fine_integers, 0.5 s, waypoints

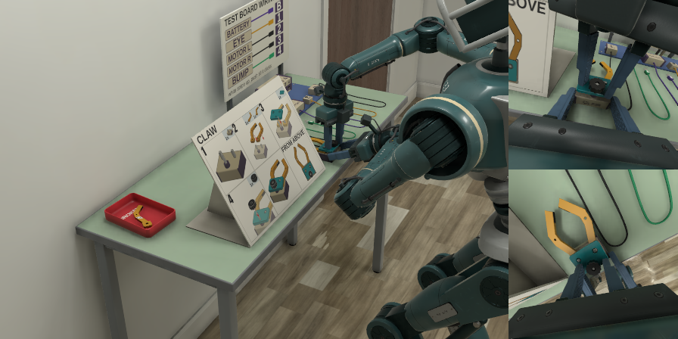R 495 -43 52, 0 1 -100, -15 -99 -1, 35. L 483 -46 25, 90 19 -40, 20 -98 -1, 63. Base. Camera -501 1431 999, 57 -65 -50, -76 -65 -3
49540,-4327,5248,-31276,2285,58,3467,48315,-4646,2451,-25238,-2433,-16449,6320,0,0,0

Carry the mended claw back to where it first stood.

49559,-4335,5246,-27850,-14473,1,3467,48313,-4641,2454,-25228,-2422,-16442,5341,-2,-3,-1
